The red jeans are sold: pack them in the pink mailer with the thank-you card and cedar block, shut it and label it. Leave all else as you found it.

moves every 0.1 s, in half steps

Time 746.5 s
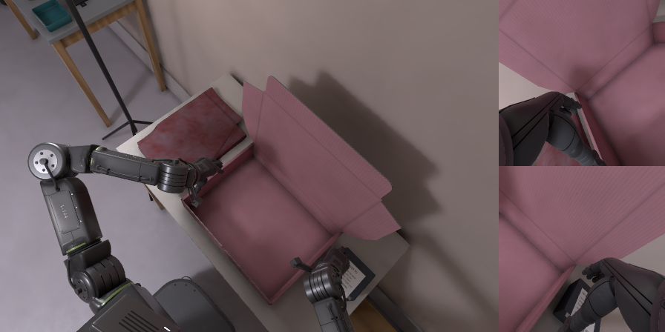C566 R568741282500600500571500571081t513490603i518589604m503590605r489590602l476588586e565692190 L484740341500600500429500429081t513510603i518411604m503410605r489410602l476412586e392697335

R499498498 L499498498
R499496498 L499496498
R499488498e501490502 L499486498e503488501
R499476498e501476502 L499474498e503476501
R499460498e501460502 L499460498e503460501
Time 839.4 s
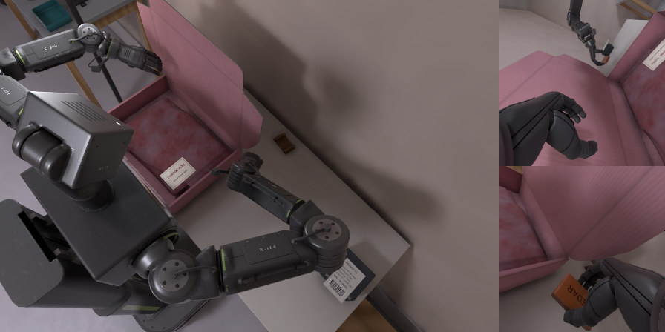C566 R510752357501600500532500595041t513508605i518562605m503561606r490560602l477557592e551676283 L433728433547585523417534544040t513487604i518435605m503434605r490434602l477433592e341685386

R385486552501472502500e468500598
R389492568501472502500e456502609
R393496577498474501500
R399504581500476500500
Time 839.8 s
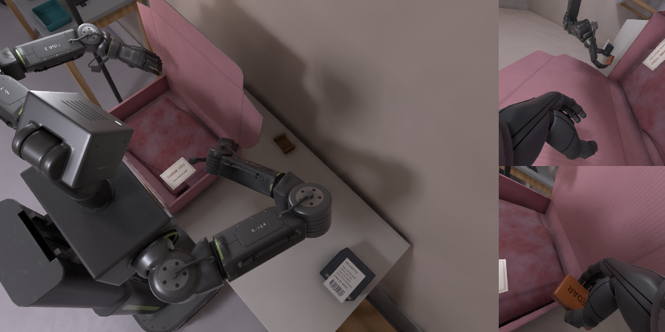C566 R492750369500600500517500599041t512508604i518562605m503561606r490561603l477557592e544676301 L433728433547585523417534544040t513487604i518435605m503434605r490434602l477433592e341684386

R408514576500478500500t500514499r500497499
R422528568503480501500
R435542554501484502500e450534561
R453556541503488501500e456540546
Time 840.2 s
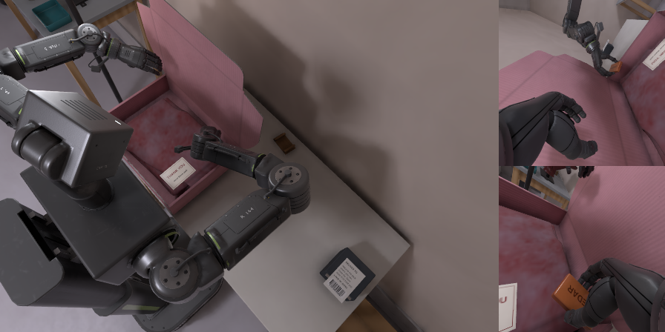C566 R479756381500600499506501600041t512508605i518562605m503561606r489560602l477557592e535681315 L433728433547585523417534544040t513487604i518435605m503434605r490434602l477433592e341684386

R469568527503492501500e464550531
R483576515e477576507
R494580505e485586492
R499574498
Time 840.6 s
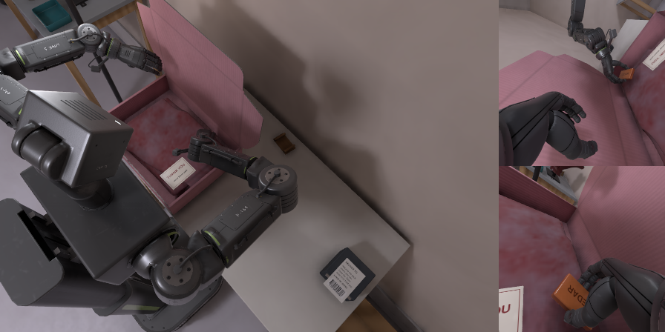C566 R475768384500600500503500600041t513508605i518562605m503561606r489560602l477557592e530691318 L433728433547585523417534544040t513487604i518435605m503434605r490434602l477433592e341685386

R500564496500500500500
R498540496
hold
R501504497t501514499m500494498r500498500
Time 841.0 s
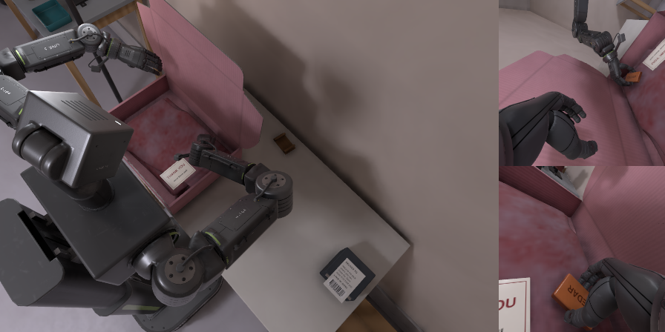C566 R475775384500600500503500600041t513508605i518562605m503561606r489560602l477557592e528699317 L433728433547585523417534544040t513487604i518435605m503434605r490434602l477433592e341685386

Rt501511499i500496499m500496498r500499500
Rt500504500i500499500m500499500
Rt499500500i500501500m500501500r500501500l500501500
Rt499499500i500501500m500501500r500502500l500502500
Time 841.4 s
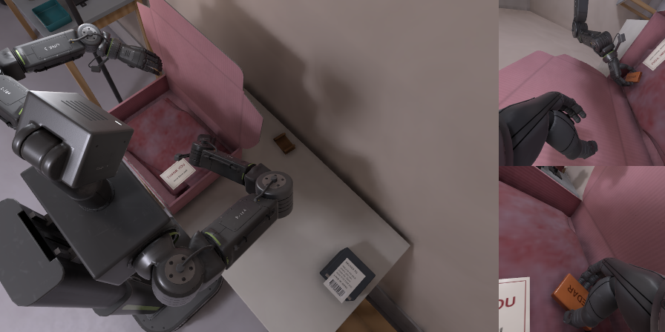C566 R475775384500600500503500600043t513507605i518563605m503562606r489561602l477558592e528699317 L433728433547585523417534544040t513487604i518435605m503434605r490434602l477433592e341685386

Rt499498500i500502500m500502500r500502500l500503500
Rt500498500i500502500m500503500r500503500l500503500
Rt500495500i500507500m500507500r500507500l500507500
Rt500498500m500508500r500509500l500510500
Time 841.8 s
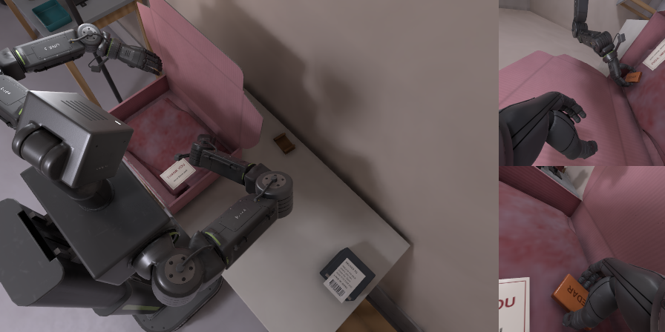C566 R475775384500600500503500600051t513504605i518568605m503567606r489567603l477564592e528699317 L433728433547585523417534544040t513487604i518435605m503434605r490434602l477433592e341685386

Rt500501500i500505500l500511500
Rt500504500
Rl500504500
hold
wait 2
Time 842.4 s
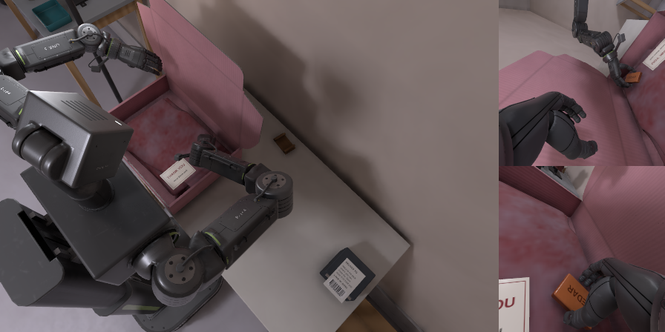C566 R475775384500600500503500600052t513507605i518571605m503571606r489572603l477574592e528699317 L433728433547585523417534544040t513487604i518435605m503434605r490434602l477433592e341685386

hold
R502498499
hold
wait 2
R499462498 L500498496495488503500t500503500i500497500m500497500r500497500l500497500
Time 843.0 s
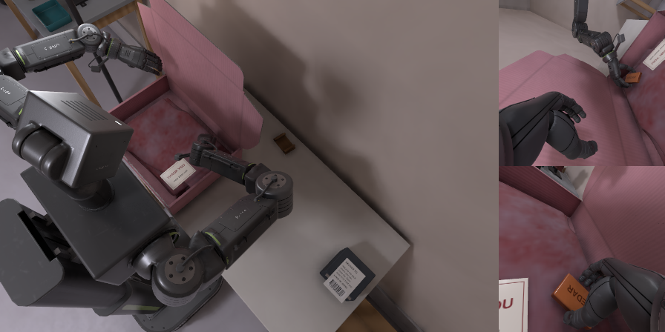C566 R476775384500600500503500600052t513507605i518571605m503571606r489572603l477574592e528699317 L433728433547585523417534544040t513487604i518435605m503434605r490434602l477433592e341685386

R499426498e515450504 L502496495489474505500
R498404496501496497500e520434504 L501496493484464508500t500508500i500492500m500492500r500492500l500492499
R498406496503494496500t500502500i500499500m500499500r500499500l500499500e514432506 L500496491483462511500t500502500i500498500m500498500r500498500l500498500
R497420495505490493500t500504500i500497500 L501496493483462511500t500506500i500494500m500494500r500494500l500495499
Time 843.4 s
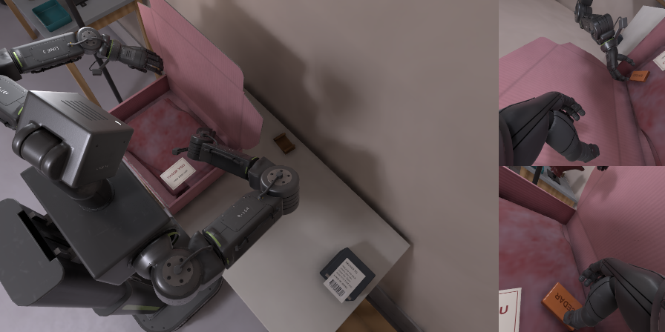C566 R476764384501600500502500600052t513507605i518571605m503571606r489572603l477574592e531690317 L433728433541588524411534529050t512492604i518429605m503429605r489429602l477427592e340682384

R498430496507488492500t500502500m500498500r500498500l500498500 L501496493485464510500t500510500i500490500m500491500r500491500l500492498
R498444496508484489500i500499500m500499500r500496500l500496500 L502496495489474505500t500515500i500488501m500486500r500486500l500488495
R498454496507482488500t500505500i500497500m500497500r500493500l500494500 Lt500515499i500488500m500486500r500488500l500488495
R498470496510476484500t500502500r500498500l500499500 Li500492499
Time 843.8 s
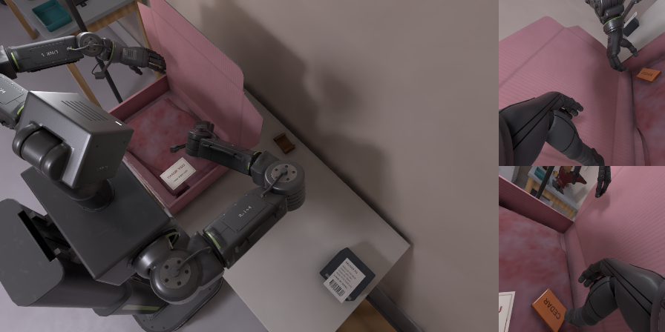C566 R476752384506600505493495600046t513510605i518568605m503569606r489567603l477569592e533682317 L433727432532592523405531509079t512507604i518416606m503415606r489415602l477416587e339678383

R497486495512474483500t500504500i500496500m500495500r500497500l499497500 Li500495499r500495500
R498496496509480487500i500499500m500499500
Rt500507499i500496500m500498499 Lm500499500
Rt499500500i500499500
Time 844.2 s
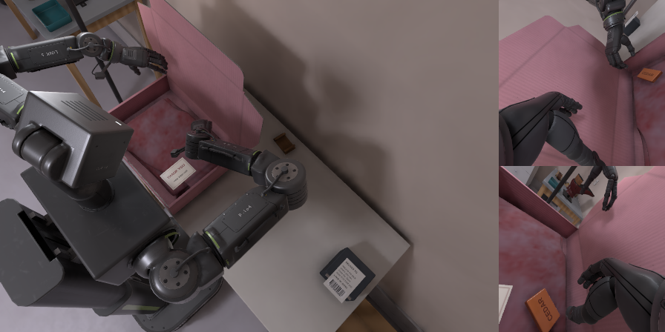C566 R475750384513598511481491598038t513515605i518564605m503566605r489565603l477566592e533680317 L433727432532592523405531508081t512510603i518413605m503411606r489410602l477412586e339678383

Rt500504500i500497500m500497500
Rt500499500i500501500
hold
Ri500501500 B498498500
B491493500
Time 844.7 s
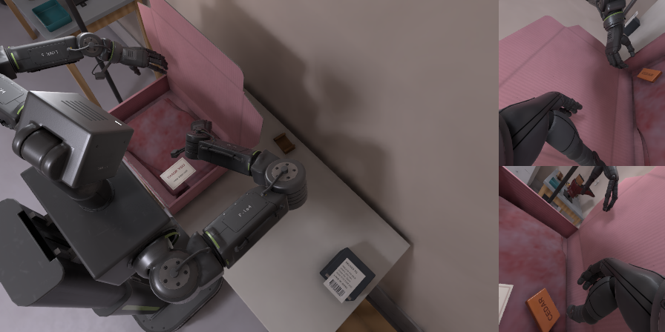C566 R475750383514598511481491598036t513515604i518564605m503563605r489565603l476566592e533680316 L433728432532592523405531508081t512510603i518413605m503410606r489410602l477412586e339678383

L500498496 B481486500
B471478500
B463471501
R500496491 B456465501
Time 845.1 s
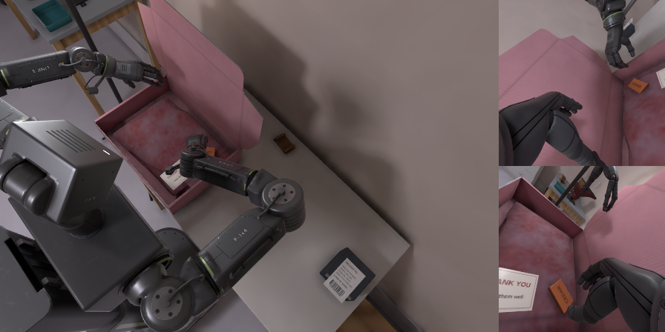C566 R473750370514598511481491598036t513515604i518564605m503563605r489565603l476566592e531680303 L431728419532592523405531508081t512510603i518413605m503410606r489410602l477412586e336678369

B451462500
B448459500
B447459501
B447459501
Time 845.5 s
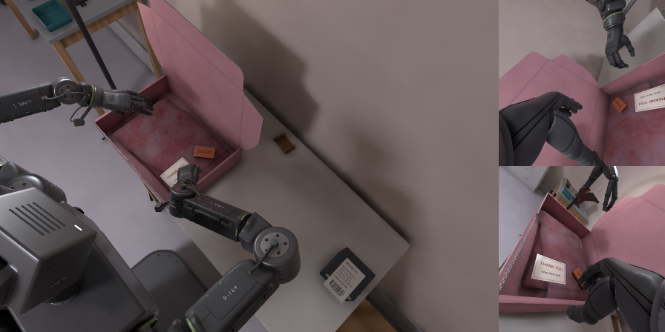C566 R468750340514598512481491598036t513515604i518564605m503563605r489565603l476566592e526680277 L425727388532592523405531508081t512510603i518413605m503410606r489410602l477412586e332678342

B450462500
B455465500
B463471500
B471477500
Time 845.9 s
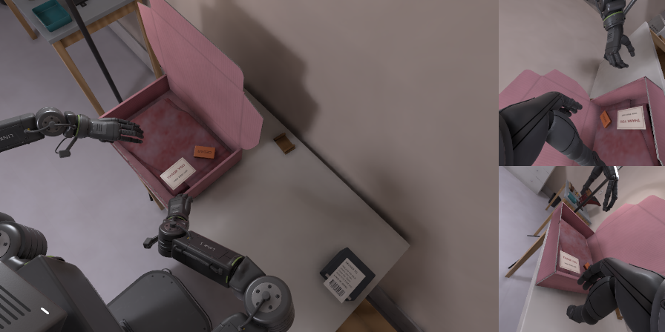C566 R464750319514598512481491598036t513515604i518564605m503563605r489564603l476566592e522680253 L422727367532592523405531508081t512510603i518413605m503410606r489410602l477412586e328678319

B480485500
B490492500
hold
hold
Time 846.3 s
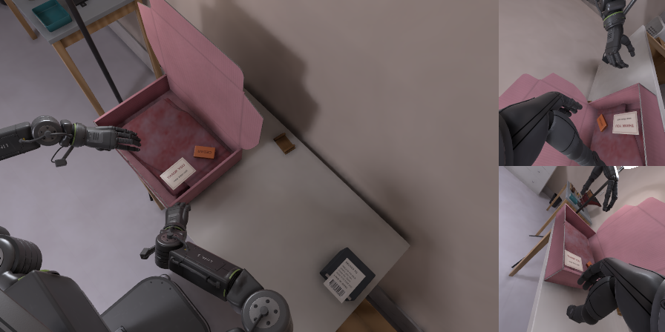C566 R463750313514598512481491598036t513515604i518564605m503563605r489564603l476566592e521680246 L421727361532592523405531508081t512510603i518413605m503410606r489410602l477412586e327678312

hold
hold
hold
hold
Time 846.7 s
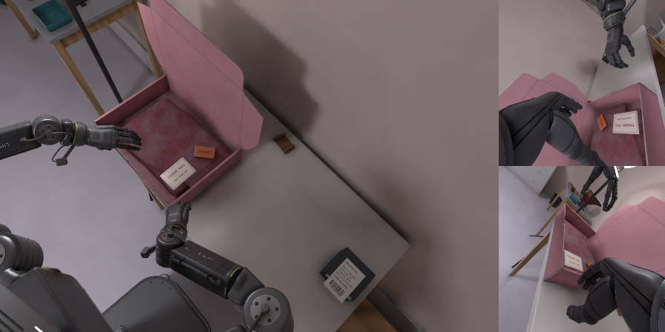C566 R463750313514598512481491598036t513515604i518564605m503563605r489564603l476566592e521680246 L421727361532592523405531508081t512510603i518413605m503410606r489410602l477412586e327678312

hold
hold
hold
Re500500500 Le503478505
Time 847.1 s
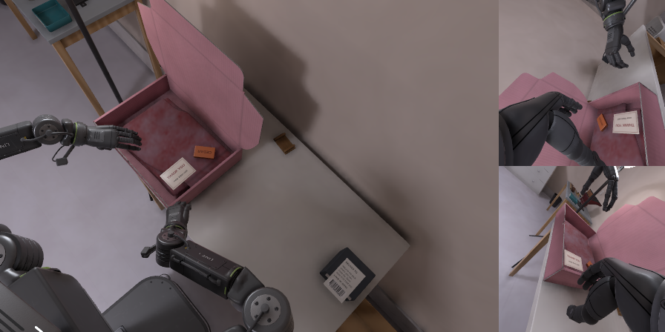C566 R463750313514598511481491598036t513515604i518564605m503563605r489564603l476566592e521680246 L421728362532592523405531508081t512510603i518413605m503410606r489410602l477412586e327678312

Re499500503 Le505460511
Le509448513
Le512450514
Le514450515
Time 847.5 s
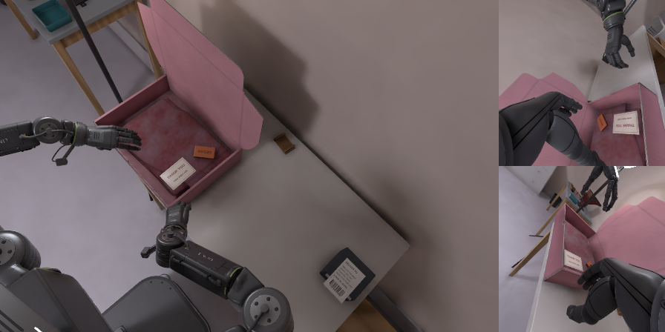C566 R463750313514598511481491598036t513515604i518564605m503563605r489564603l476566592e521680246 L421727361532592523405531508081t512510603i518413605m503410606r489410602l477412586e328671314

Le513452513
Le515456513
Le514458511
Le517460512
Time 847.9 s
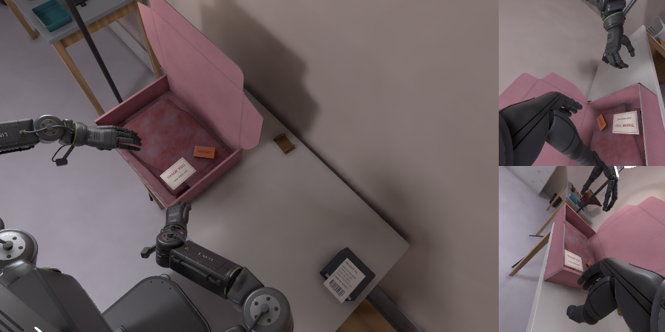C566 R463750313514598511481491598036t513515604i518564605m503563605r489564603l476566592e521680247 L421728361532592523405531508081t512510603i518413605m503410606r489410602l477412586e330663316

Le517462512
Le517466512
Le516466510
Le519468511
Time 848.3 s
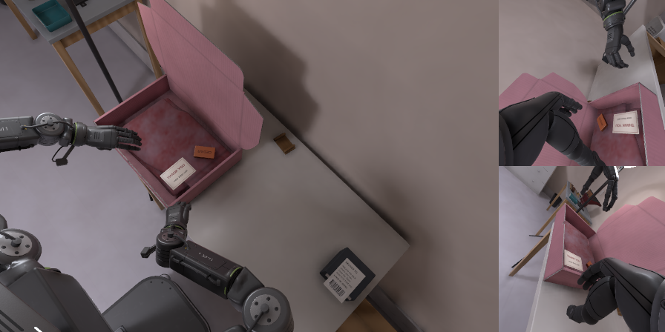C566 R463750313514598511481491598036t513515604i518564605m503563605r489564603l476566592e521680247 L421728362532592523405531508081t512510603i518413605m503410606r489410602l477412586e333657318

L501496497e521468512
R510500520505490493500 L514484515498496501500e530466521
R523504547511480486500 L533470540496490502500e541470533
R533508571514470479500 L556468568493486504500e557480552
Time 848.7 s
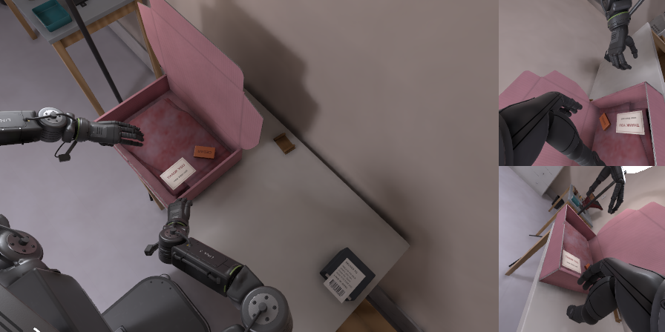C566 R465751318517597516474489596036t513515604i518564605m503563605r489564603l476566592e520679247 L424725365530593523405530505081t512510603i518413605m503410606r489410602l477412586e338651321

R540508581515468477500 L570474588493482504500
R541508582517466476500 L576488596491478504500
R541508582517466476500 L576500594491474504500
R539508583517464476500e481520516 L568512583489470505500
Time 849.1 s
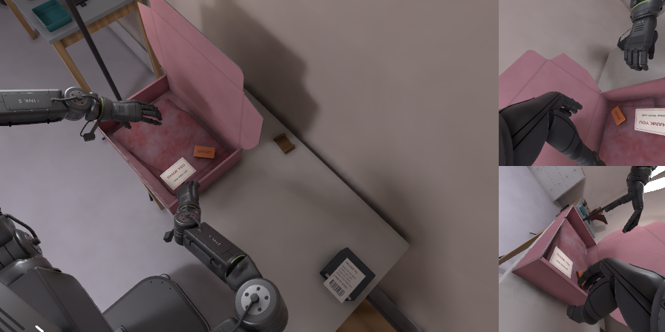C566 R472752333526592528454486588036t513515604i518564605m503563605r489564603l476566592e517678250 L436724382524595521404526491081t512510603i518413605m503410606r489410602l477412586e351649332

R539508583517466476500e478526518 L559522569487468506500
R538510582517466476500e474534520 L546536553486466507500
R540510581518466478500e471532519 L535546539486462507500
R529508559514474482500e475526517 L522558522484460508500
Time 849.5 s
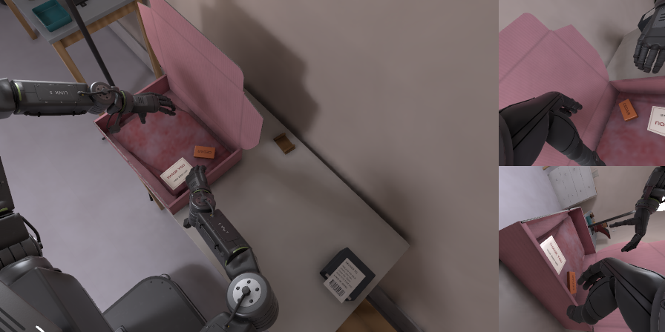C566 R478754346531586540437486577036t513515604i518564605m503563605r489564603l476566592e513682254 L443729390517597516406521473081t512510603i518413605m503410606r489410602l477412586e366648339

R518502531 L512566512485456510500
L505572502483456511500
R502498499 L502572499483456511500
L499574498481456512500
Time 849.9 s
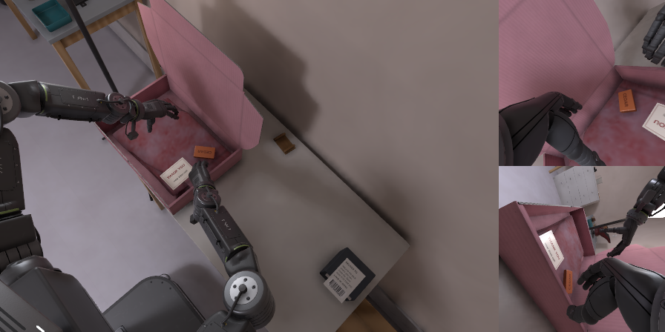C566 R481754350532583545432487572036t513515604i518564605m503563605r489564603l476566592e511684255 L444741391508599509415511449081t512510603i518413605m503410606r489410602l477412586e378649343

L500572500481456512500
L502554499486466507500
L501530497
hold
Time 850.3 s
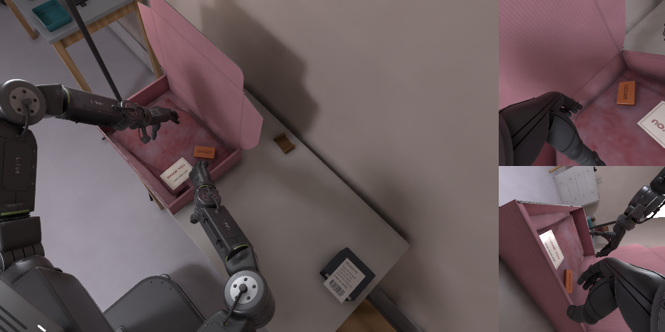C566 R481754351532583545432487572036t513515604i518564605m503563605r489564603l476566592e511684255 L445751392502600501427502432081t512510603i518413605m503410606r489410602l477412586e388651345

hold
hold
hold
hold
hold
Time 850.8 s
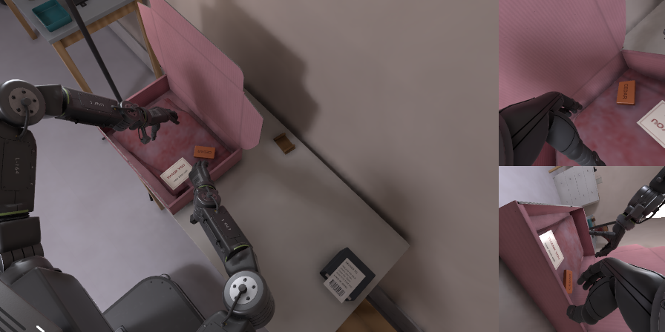C566 R481754350532583545432487572036t513515604i518564605m503563605r489564603l476566592e511684255 L444752391502600501428502431081t512510603i518413605m503410606r489410602l477412586e388651345

L498492501503500501500
L492480511506498499500
L482460527513492496500
L469436540522488491500e437494491
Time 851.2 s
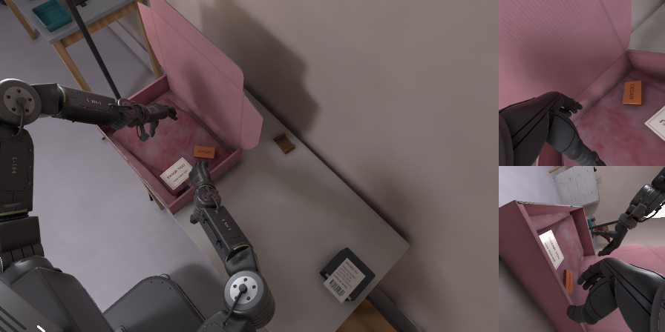C566 R481754350532583545432487572036t513515604i518564605m503563605r489564603l476566592e511684255 L443748395503600505429506430081t512510603i518413605m503410606r489410602l477412586e386650345

L454416552528482489500e407498483
L442404553532478489500e387512478
L432402547530474489500e376526470
L426410536525472492500e373548465
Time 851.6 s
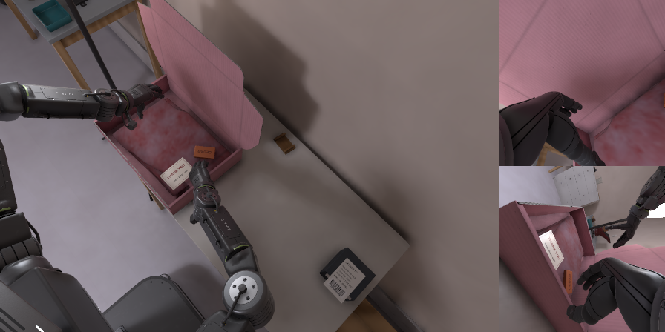C566 R480754350532583545432487572036t513515604i518564605m503563605r489564603l476566592e511684255 L433732404508597523440523424081t512510603i518413605m503410606r489410602l477412586e368651341

L421432526517472494500e379576464
L419468516506474499500e393602464
L423516507496478504500e419632471
Re495500503 L444560494484486508500e449648478
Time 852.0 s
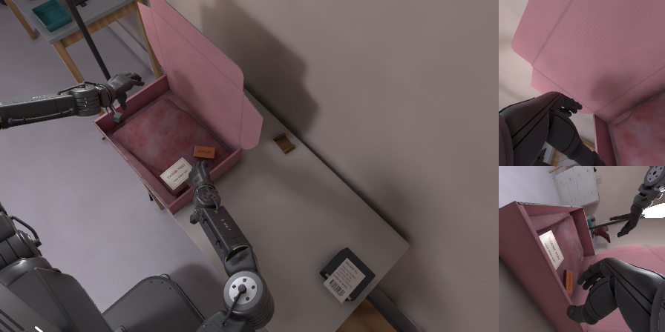C566 R480754350532583545432487572036t513515604i518564605m503563605r489564603l476566592e511684255 L420728408505596527452526416081t512510603i518413605m503410606r489410602l477412586e349666335

L480594481476498510500e482654486
L528604462470512508500e516652496
L575596449471524505500e546640506
L607576441473534504500e566622512
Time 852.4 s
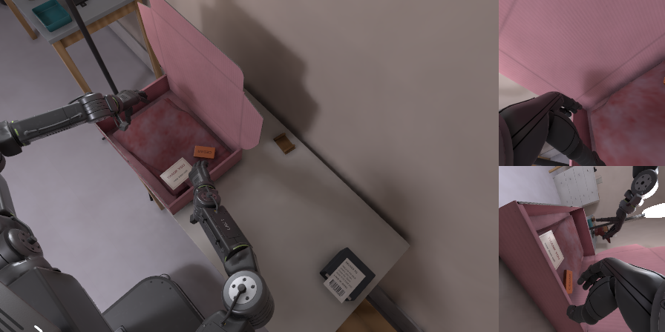C566 R481754350532583545432487572036t513515604i518564605m503563605r489564603l476566592e511684255 L424745402502599511445510417081t512510603i518413605m503410606r489410602l477412586e349690334

L617554440479538503500e574594515
L610534443486536503500e572570516
L591518453492530502500e560546513
L560506468496520500500
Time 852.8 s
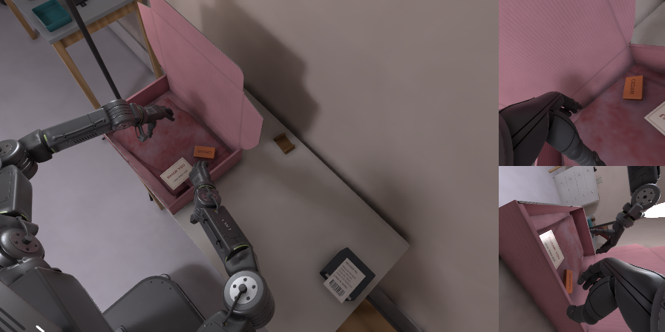C566 R481754350532583545432487572036t513515604i518564605m503563605r489564603l476566592e511684255 L441751394501600503431503428081t512510603i518413605m503410606r489410602l477412586e360704336

L531500482497512499500
hold
hold
hold
hold
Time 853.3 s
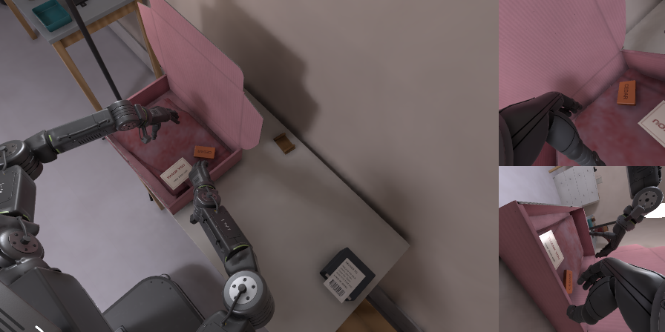C566 R481754350532583545432487572036t513515604i518564605m503563605r489564603l476566592e511684255 L445752392501600501427502431081t512510603i518413605m503410606r489410602l477412586e363705337

hold
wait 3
R494518501 L498532496
R491540504503498501500e484552504 L498568496
R490556507e479572499 L498594496
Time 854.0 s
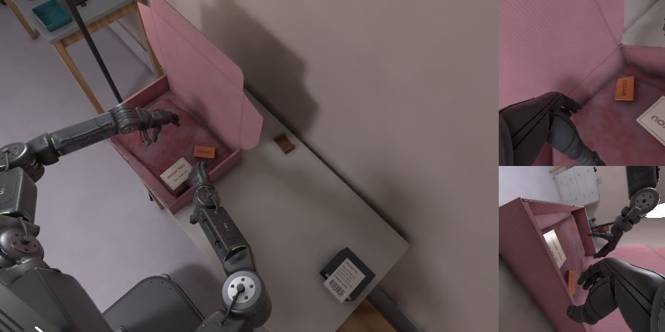C566 R480757351532583546432486572036t513515604i518564605m503563605r489564603l476566592e510687255 L444756392501600501427502431081t512510603i518413605m503410606r489410602l477412586e363707336

R492560506e478576495 L499596498
R495558503e476570496 L499582498501500502500
R495554498t500503500i500497500m500497500r500496500l500498500e475562495 L500568496
R498538496t500505500i500495500m500495500r500494500l500496500 L500552496
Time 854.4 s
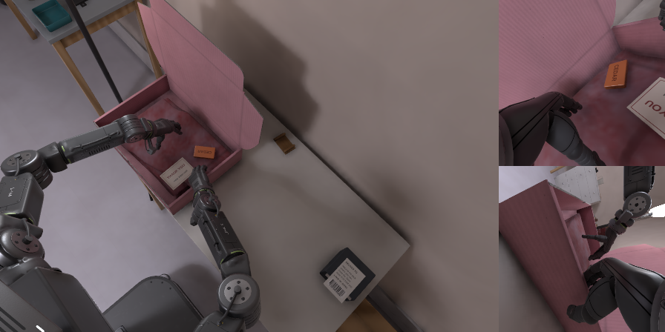C566 R479768352531583546432486572033t513516604i518562605m503562605r489562603l477565592e507699254 L444772392501600501427501431081t512510603i518413605m503410606r489410602l477412586e366713334

Ri500495500m500495500r500494500l500496500 L498540496
Rt500504500i500495500m500495500r500494500l500495500 L498524496
Rt500504500i500495500m500495500r500494500l500495500
Ri500495500m500495500r500494500l500495500
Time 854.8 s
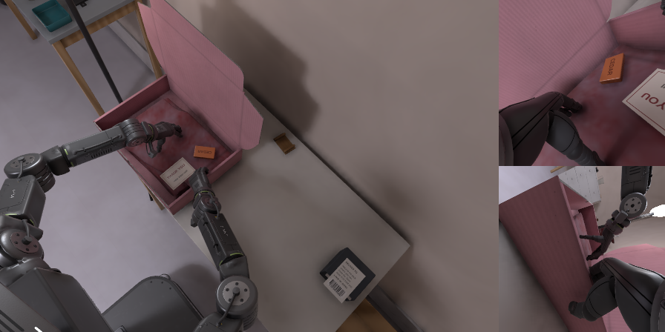C566 R479770352531583546432486572021t513522604i518556605m503555605r489555603l477559592e506702254 L444776392501600502427502431081t512510603i518413605m503410605r489410602l477412586e367715333

Rt500504500i500495500m500495500r500494500l500495500
Rt500504500i500495500m500495500r500494499l500494500
Rt500504500i500495500m500495500r500499499l500494500
Rt500504500i500495500m500494500l500494500
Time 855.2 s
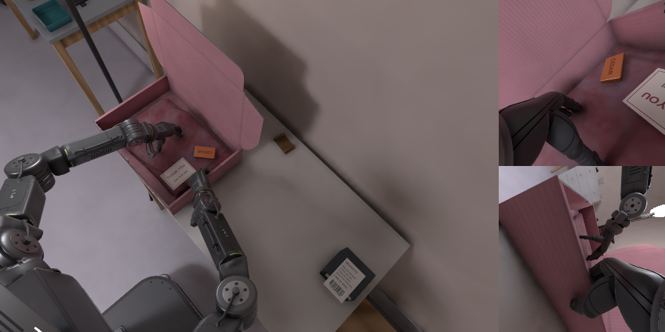C566 R479770352531583546432486571012t513526604i518550606m503550606r489552602l476552592e505702254 L444776392501600502427502431081t513510603i518413605m504410605r489410602l477412586e367716333

Rt500504500i500495500m500500499l500494500 Lm499501500
Rt500504500i500497500l501499500
Ri500500499m500501499
Rt500504499i500497499m500496500l501497499
Rt500508497i499494498m500495499r500499500l500497499 Lm499502501
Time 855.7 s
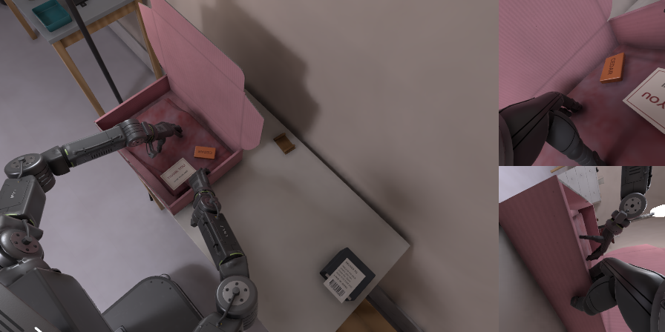C566 R479770352531583546432486571008t513529605i518549606m503550605r489552602l477550592e505702254 L444776392501600502427502431081t513511603i518413605m504409605r489410602l477412586e368716333

Rt501511496i499491497m500494498 L499502498
hold
Rt501511496r500499500
Rm501496499 Lm498503501
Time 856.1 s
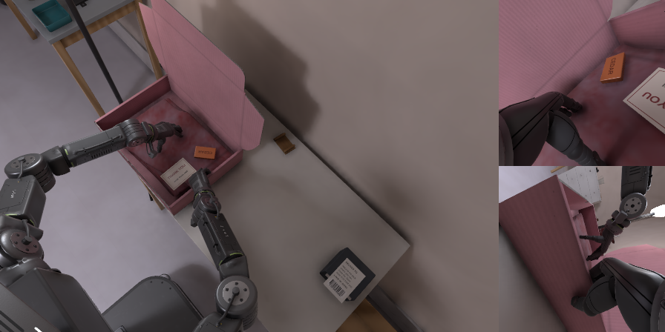C566 R479770352531583546431486571006t513529604i517547605m503548605r489551602l476549592e505702254 L444776392501600502427502431081t513511603i518413605m504409605r489410602l477412586e368716333

hold
hold
R513500487 L513502485
R529500472e531512472 L529502472
R549500456 L549502454
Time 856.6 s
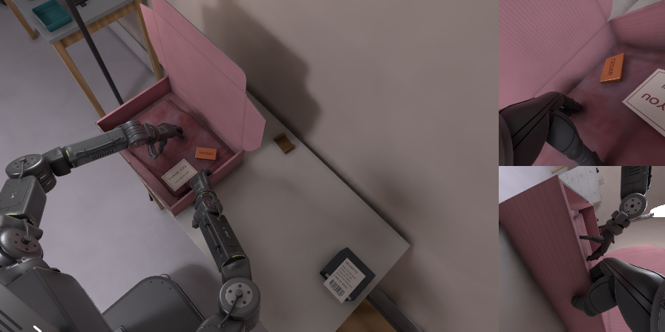C566 R480770351531583547431486571006t513530604i517547605m504548606r489551602l476550592e507702252 L446776391501600502427502431081t512511603i518413605m502410605r489410602l477412586e368716333

R566500440500502500500 L563502442
R579500430m500495498r501498499 L575502431t501499500m501503501
R585500424 L584502425t501498500
R588500421 L586502422m501502501
